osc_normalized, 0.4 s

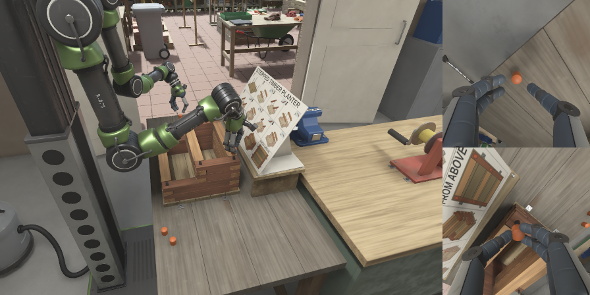R 484 -148 1042, -1 0 -100, -71 -70 0, 10, tips 0 -13 145, 12 13 146, -12 14 147. L 353 509 878, 0 -1 -100, 70 -71 0, 36, tips 0 27 146, 12 -26 146, -12 -26 147. Base. Camera 230 -921 1626, 21 78 -59, 97 -25 1

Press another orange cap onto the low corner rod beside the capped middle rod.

[0.007, -0.001, -0.100, -0.001, 0.001, 0.014, 1.00, 0.000, 0.000, 0.000, 0.000, 0.000, 0.000, 0.000, 0.000, 0.000, 0.007, -0.008, -0.183, 0.009, -0.008, 0.014, 0.64, 0.000, -0.043, 0.003, 0.000, 0.044, 0.004, 0.000, 0.052, 0.000, 0.000, 0.000, 0.000]
